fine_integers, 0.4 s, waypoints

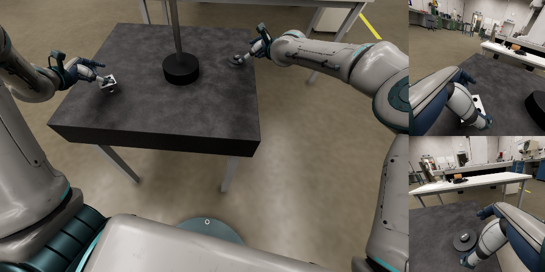R 779 2 65, 27 66 -70, 95 -31 7, 93, tips 15 -8 122, 24 101 120, 6 103 123, -9 31 78, -18 32 70. L 539 468 67, 57 -55 -61, -70 -72 0, 52, tips 15 1 122, 15 -95 121, 7 -36 87, -8 -31 78, -19 -32 70. Camera 118 16 469, 52 12 -85, 23 -97 0
77913,200,6521,-20646,-15507,-9217,9310,1500,-754,12229,2385,10146,11982,605,10329,12293,-858,3123,7805,-1824,3239,7033,53892,46818,6713,23727,-9634,11660,5199,1512,124,12226,1549,-9523,12100,657,-3627,8701,-848,-3121,7816,-1851,-3232,7037

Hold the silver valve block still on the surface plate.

77859,205,6587,-20648,-15511,-9225,9310,1513,-773,12226,2381,10164,11984,604,10354,12269,-863,3107,7767,-1829,3194,7037,49156,50353,6893,23753,-9556,11702,5203,1516,140,12222,1573,-9532,12106,657,-3635,8716,-900,-3116,7785,-1815,-3290,7124
